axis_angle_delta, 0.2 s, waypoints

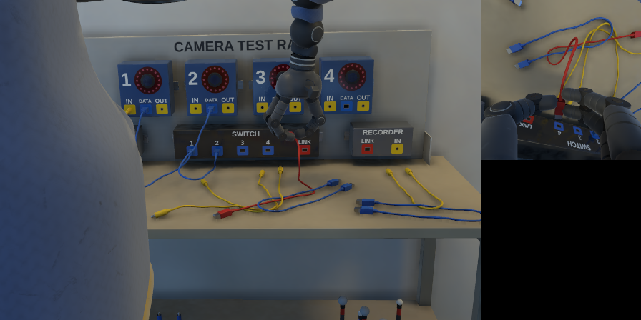R 827 -487 924, 10 11 -99, -23 97 9, 6, tips 0 -17 158, 15 10 159, -15 14 160. Camera -501 -284 1294, 95 -5 -30, -6 -100 -3

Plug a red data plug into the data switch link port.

position: 2.7 -4.2 -2.0; rotation: -0.01 -0.03 -1.00 14.5; gripper: 0.0; thumb: 0.0 1.9 -1.2; index: 0.0 -1.5 -0.9; middle: 0.0 -1.7 -0.9
